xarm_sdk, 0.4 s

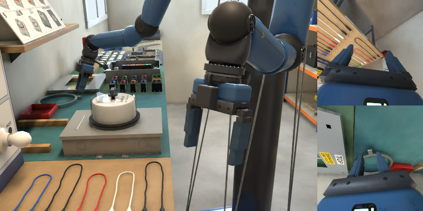R 302 -694 52, 36 -10 -93, 25 97 0, 38. L 525 305 203, 24 5 -97, -1 100 5, 94. Base. Camera 918 635 475, -60 -72 -35, -76 64 -3
right.set_servo_cartesian([301.6, -693.6, 52.4, -180.0, 21.9, 165.3])
right.set_gripper_position(340)
left.set_servo_cartesian([525.4, 305.5, 202.6, 177.1, 13.9, 179.7])
left.set_gripper_position(850)
base.move(0.0, 0.0, 0.0)

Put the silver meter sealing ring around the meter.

right.set_servo_cartesian([302.3, -693.2, 25.8, -179.9, 22.0, 165.3])
left.set_servo_cartesian([525.5, 305.2, 202.6, 177.1, 13.9, 179.7])
base.move(0.1, 0.0, 0.0)
